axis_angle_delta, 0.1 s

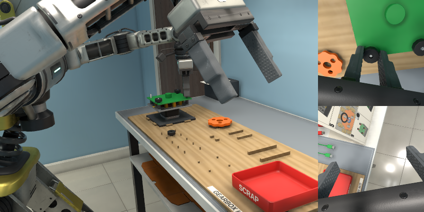R 470 -513 289, 37 -41 -83, -74 -67 0, 110. L 499 206 108, 0 0 -100, 9 100 0, 24. Base. Camera 328 -906 378, 6 96 -27, 99 -9 -8

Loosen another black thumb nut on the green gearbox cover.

right position: 0.0 0.0 0.0; rotation: 0.53 0.65 0.55 0.2
left position: 0.0 0.0 0.0; rotation: 0.00 0.00 1.00 30.1; gripper: 1.4
